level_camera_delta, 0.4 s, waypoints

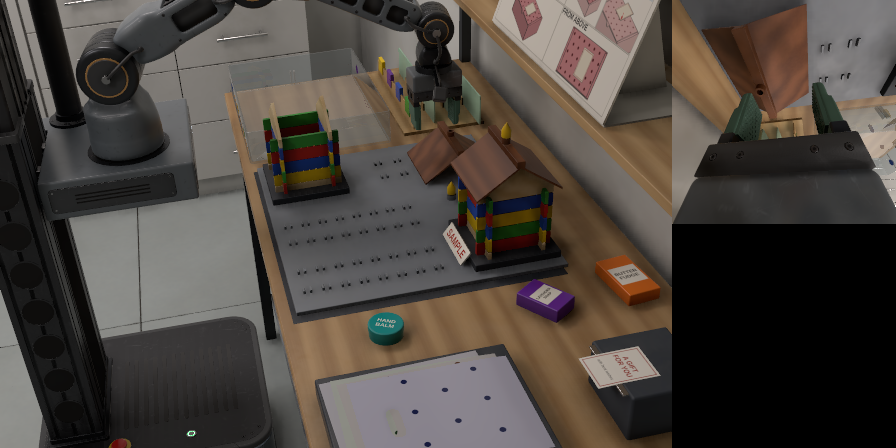R 137 776 1589, 0 100 0, -98 0 -20, 63. Base. Camera 890, -4 53 84, 100 7 0

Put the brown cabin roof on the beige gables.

R523526504 B500500500
